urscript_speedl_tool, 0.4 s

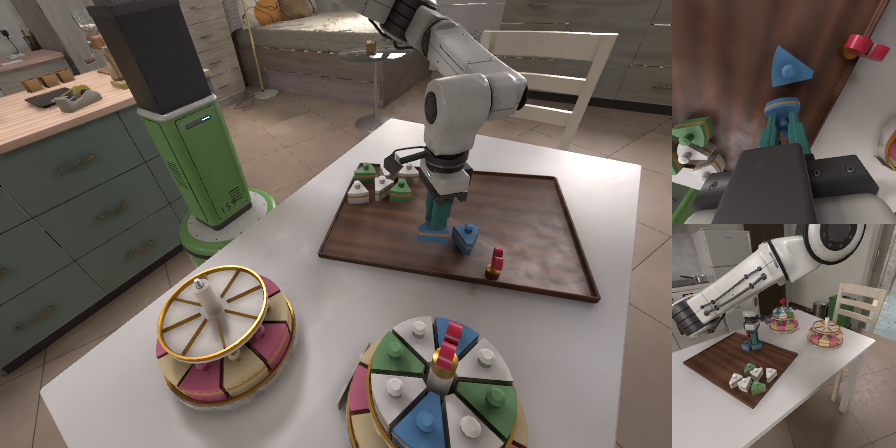R 155 411 458, 0 100 0, 16 0 -99, 16. Base. Camera 484, -7 66 75, 99 10 0

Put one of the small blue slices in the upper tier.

speedl(in_tool([-0.121, 0.046, -0.092, -0.01, 0.01, 0.66]), a=5)
rq_move(222)
set_base([0.000, 0.000, 0.000])
